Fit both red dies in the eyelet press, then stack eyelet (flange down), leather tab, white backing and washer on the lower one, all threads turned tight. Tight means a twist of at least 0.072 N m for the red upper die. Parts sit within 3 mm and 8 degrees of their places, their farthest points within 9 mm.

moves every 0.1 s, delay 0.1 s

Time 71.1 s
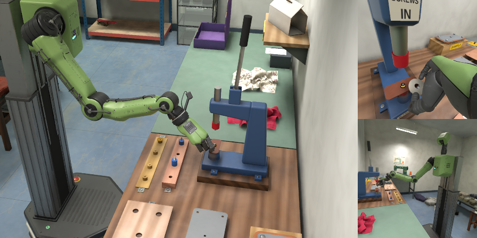C533 R520734561539589524552500415022t517521607i517572608m506543569r490541561e417708589

R514501510499495501500
R515502512499495501500
R512501510500496501500
R508501506500497501500
R505502502499497501500
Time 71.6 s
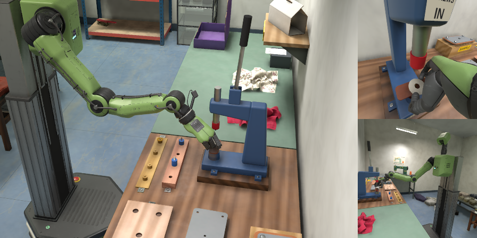C533 R526735566536590526558500419022t517521607i517572608m506543569r490541561e423704592

R503503500498497502500
R502504499498498502500
R502504499499498502500
R501504499499499501500
R500503500
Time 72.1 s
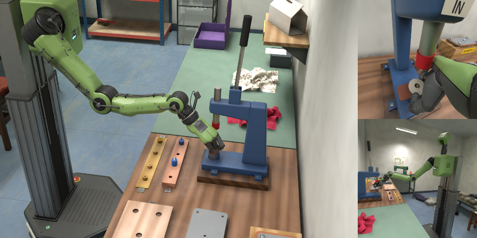C533 R528737566531592525562500421022t517521607i517572608m506543569r490541561e425702592

R499503500
hold
hold
hold
R500500501501501499500t500501500i500499500
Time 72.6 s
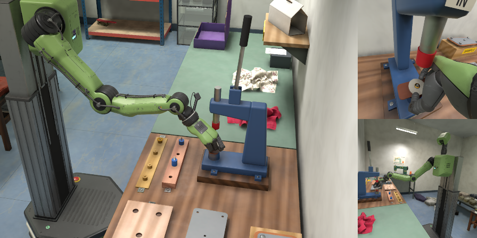C533 R528738566531592525562500421022t517521607i517572608m506543569r490541561e425702592

Rt500499500i500501500
R500498501501501499500t500497500i500502500
R499496500501502498500t499496500i499504500
R499494500502503498500i499504500m500500502r500500502
R497493498502503498500m500500504r500499503
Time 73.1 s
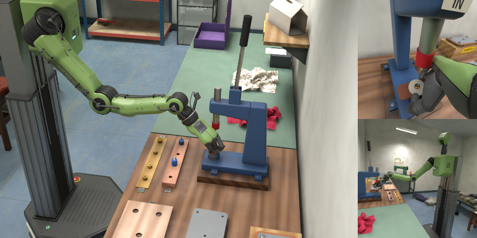C533 R528737567534591525560500420025t517518607i516574608m506543569r490541561e425703592

R494493495501504498500m500500504r500499504
R486495490501505499500m500500503
R479497486500506499500m500500502
R472499486500506500500r500500501
R468500491500505501500
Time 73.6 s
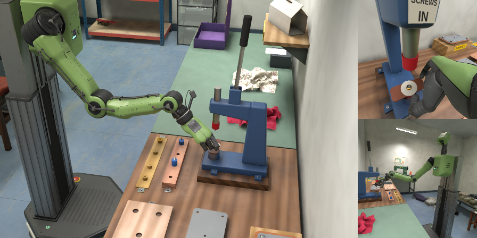C533 R522734563538589524553500416028t516517607i516576608m506543573r490540565e419706590

R466501502
R466504515499499501500
R467506527499495502500
R468507535499493502500
R468507540499491502500
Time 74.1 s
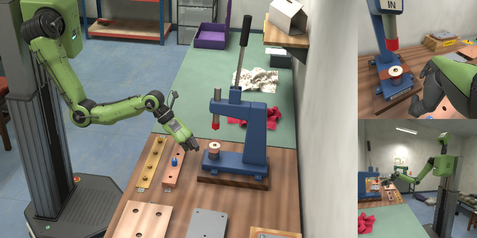C533 R505735566537590522552500414028t516517607i516577608m506543574r490540566e404716590

R468508541499490502500
R468508540499489502500
R468508540499489502500
R469509540499489502500
R470511539499488502500
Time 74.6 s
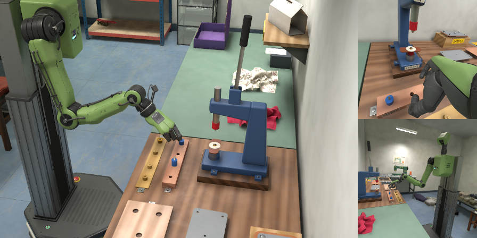C533 R487739586530592526566499425028t516517607i516577608m506543574r490540566e388725601

R473517535499489502500
R477524529499491501500
R483528521500494501500
R489527514500496500500
R494521509
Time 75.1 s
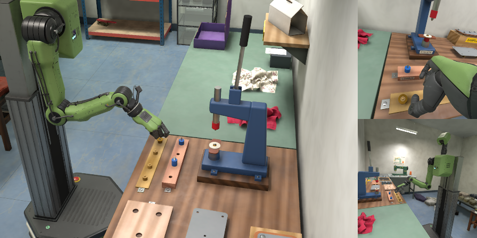C533 R474749602523593529578500438028t516517607i516577608m506543574r490540566e373729613

R497515505500499500500
R499508503
hold
hold
hold
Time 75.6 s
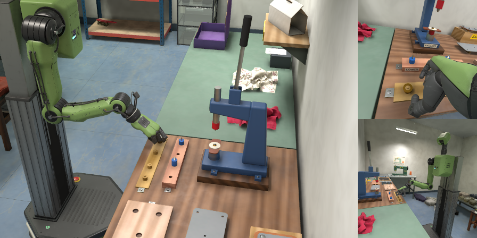C533 R472756605523593530580500439028t516517607i516577608m506543574r490540566e370729616

R503502504500499500500t501505500i501495500
R506506507500497500500
R507510510500497500500i501495500
R507512510500497500500t500503500
R505510507500498500500i500499500
R502508503t500499499i500498499m500500499r500500499
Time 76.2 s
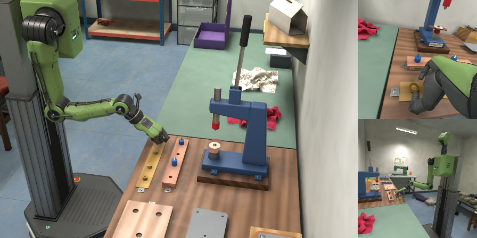C533 R474760608521593531582500443020t517522607i517571608m506543574r490540566e372729619

Rt501500500i499500500m500500501r500501500
Rt500501499i500498499m500500499r500500499
Ri500498500m500500497r500500498
Rt500501500i500501500m500501500r500500501
Rt500503501i500497501m500500502
